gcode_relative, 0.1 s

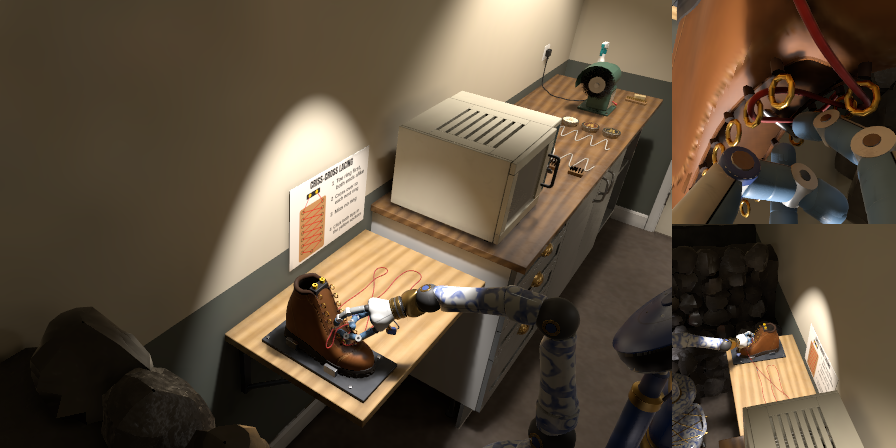R 641 47 937, 79 43 -43, -34 90 27, 24, tips 0 29 103, 13 8 147, -14 7 147. Base. Camera 121 1125 2038, 38 -75 -54, -87 -48 5

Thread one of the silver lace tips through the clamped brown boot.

G91 G1 X1.3 Y0.0 Z-0.6 A0.0 B0.0 C0.0 S23.7
